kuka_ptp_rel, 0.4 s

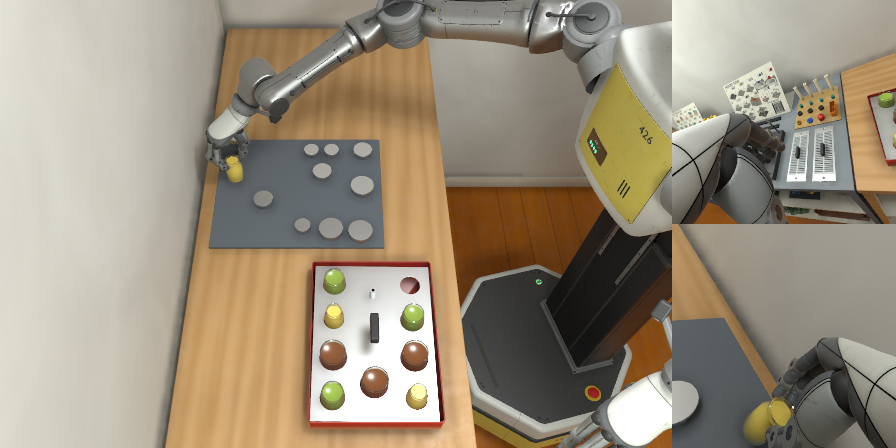R joints 65 51 -80 54 93 -33 0, 826 -419 78, 0 0 -100, 96 27 0, 27, tips 15 27 134, 26 70 135, 7 71 135, -11 43 70. L joints 66 132 -65 133 -91 52 -133, 384 448 362, 0 0 -100, -95 -30 0, 104, tips 9 10 133, 25 -112 135, 6 -113 135, -11 -113 131. Torso joints 789. Base. Camera 809 595 1268, -13 -54 -83, -97 24 0

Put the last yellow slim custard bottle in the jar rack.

R: PTP_REL {A1 0.88, A2 0.96, A3 -1.28, A4 1.47, A5 0.16, A6 0.18, A7 1.19}
R: GRIP(11.7)
R: SET_index({index_x 0.0, index_y -2.3, index_z -0.2})
R: SET_middle({middle_x 0.1, middle_y -2.5, middle_z -0.4})
R: SET_ring({ring_x 0.0, ring_y 0.1, ring_z -2.5})
L: PTP_REL {A1 -0.06, A2 0.03, A3 -0.17, A4 0.09, A5 -0.20, A6 -0.21, A7 0.11}
SET_torso({t1 1.3})
